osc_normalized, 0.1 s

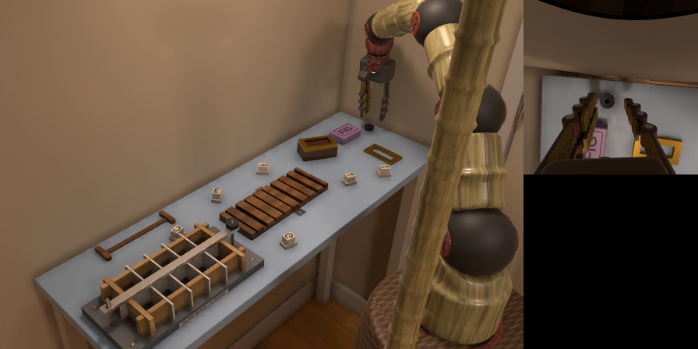R 740 -313 69, 7 -14 -99, -88 -47 0, 44. Camera -440 662 834, 74 -37 -56, -44 -90 2

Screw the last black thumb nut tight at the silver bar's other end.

[0.000, 0.000, 0.000, 0.000, 0.000, 0.000, 0.33]
